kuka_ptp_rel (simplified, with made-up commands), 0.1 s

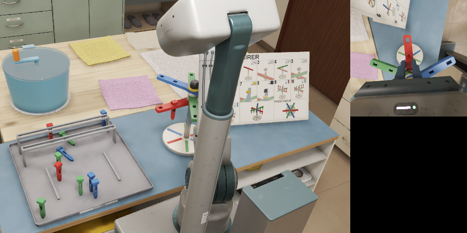R joints 22 34 -21 85 13 63 44, 517 -333 1088, 1 0 -100, -100 -1 -1, 17. Torso joints 588. Base. Camera -497 534 1901, 65 -46 -60, -51 -85 10

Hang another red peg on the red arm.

PTP_REL {A1 0.11, A2 0.74, A3 0.23, A4 0.95, A5 0.33, A6 -1.67, A7 -0.28}
GRIP(0.0)
